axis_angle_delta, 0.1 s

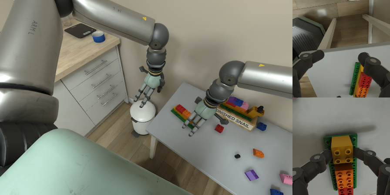R 493 -81 53, -5 3 -100, -90 43 6, 29, tips 0 -22 144, 23 88 141, 0 25 147, -23 77 145. L 512 169 117, 0 -1 -100, 91 -41 0, 53, tips 0 36 145, 23 -102 129, 0 -34 146, -23 -103 129. Base. Camera 123 32 624, 55 26 -80, 42 -91 0

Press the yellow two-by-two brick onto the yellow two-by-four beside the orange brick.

right position: -0.2 -0.8 1.8; rotation: -0.15 0.06 -0.99 0.3; gripper: 3.4; thumb: 0.0 -0.5 0.0; index: 0.0 0.2 -0.1; middle: 0.0 0.3 -0.1; ring: 0.0 0.4 -0.2
left position: 0.0 0.0 0.0; rotation: 0.98 -0.17 -0.04 0.1; gripper: 5.4; thumb: 0.0 0.1 0.0; index: 0.0 0.1 0.1; middle: 0.0 -0.1 0.0; ring: 0.0 0.0 0.0
base: 0.0 0.0 0.0
